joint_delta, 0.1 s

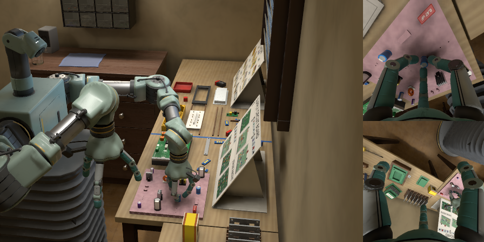R joints 119 60 -85 111 -123 147 88, 386 -320 318, 0 0 -100, 0 100 0, 142, tips 0 -82 147, 71 41 147, -71 41 147. L joints 89 17 -102 89 -119 93 -56, 516 47 26, 0 0 -100, -17 -99 0, 24, tips 0 19 146, 17 -10 147, -17 -10 147. Torso joints 291. Base. Camera 708 -1236 984, -12 88 -46, 99 14 0

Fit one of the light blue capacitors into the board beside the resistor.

L500500500500500500500490t500495500i496503500m505503500 B500500500
